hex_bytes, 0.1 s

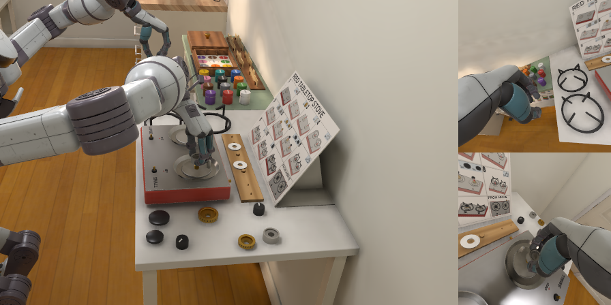R -40 728 1124, 1 100 0, 58 0 -82, 27, tips 22 34 153, 34 81 154, 8 82 154. L -228 600 1595, 1 100 1, -87 1 -50, 20, tips 22 -38 153, 34 -78 154, 9 -79 154. Base. Camera 843, 4 53 84, 100 -8 0

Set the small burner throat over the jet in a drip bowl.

7FD7FD80A800800800E42800800800800800800800800800800800800800800800CC6800800800800800800800800800800800800
